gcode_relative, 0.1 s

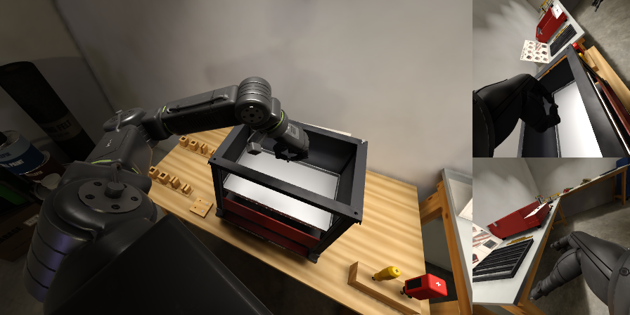R 361 -520 238, 90 5 -43, 5 -100 0, 81, tips 13 -10 103, 18 85 105, 3 89 105, -11 90 102, -24 87 86. L 449 168 470, 16 7 -98, -56 83 -3, 1, tips 14 -28 91, 16 -46 91, 6 -37 54, -8 -35 48, -18 -35 44. Base. Head 41 49. Camera 111 52 855, 50 43 -75, 66 -75 0

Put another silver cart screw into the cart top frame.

T2 G91 G1 X-0.5 Y-24.2 Z-0.5 A0.0 B-0.1 C-1.2 S0.0
